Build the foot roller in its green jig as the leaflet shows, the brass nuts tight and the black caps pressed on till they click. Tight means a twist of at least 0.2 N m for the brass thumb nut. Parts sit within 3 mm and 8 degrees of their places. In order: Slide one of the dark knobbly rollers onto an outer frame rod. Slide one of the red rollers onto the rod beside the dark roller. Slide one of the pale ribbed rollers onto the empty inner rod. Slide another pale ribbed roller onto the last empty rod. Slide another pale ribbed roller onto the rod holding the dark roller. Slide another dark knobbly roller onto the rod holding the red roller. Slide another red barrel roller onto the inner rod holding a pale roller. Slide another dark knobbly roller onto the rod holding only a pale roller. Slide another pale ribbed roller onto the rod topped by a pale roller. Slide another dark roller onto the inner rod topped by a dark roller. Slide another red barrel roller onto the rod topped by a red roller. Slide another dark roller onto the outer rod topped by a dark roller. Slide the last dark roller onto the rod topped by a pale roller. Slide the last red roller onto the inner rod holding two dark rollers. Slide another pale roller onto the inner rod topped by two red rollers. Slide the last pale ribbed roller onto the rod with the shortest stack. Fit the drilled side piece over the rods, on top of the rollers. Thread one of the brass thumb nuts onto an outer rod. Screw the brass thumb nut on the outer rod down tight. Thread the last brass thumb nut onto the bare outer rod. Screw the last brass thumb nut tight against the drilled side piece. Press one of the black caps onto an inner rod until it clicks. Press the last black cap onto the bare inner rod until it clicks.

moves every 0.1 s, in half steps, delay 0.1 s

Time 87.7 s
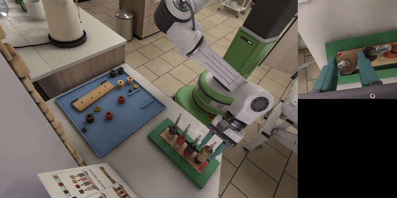C551 R565634303464587465431500572038e525551374

R542468549
R536470559500500500510
R509482565e481488519
R472496568
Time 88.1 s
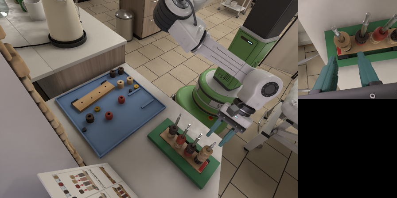C551 R572628315465587465430501572038e523549376

R441508572
R427514580
R420516582
R419516580e445484597
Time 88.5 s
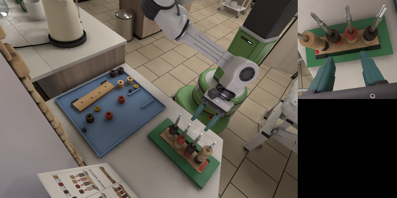C551 R560630330464587465430500572048e514548387

R413516571e454478594
R406516562e457478604
R400516550e464504621
R394516537e473508618
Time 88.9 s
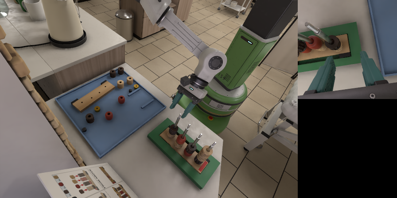C551 R538634345464587465430500572048e502545415

R390518523e484512607
R386516511e492504584
R387516503e495496562
R387514496e499504551
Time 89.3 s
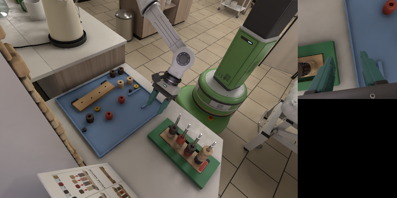C551 R515637348464587465430500572048e499546434

R387514494e501508540
R387514494
R387514494e500502517
R386514494e502516511
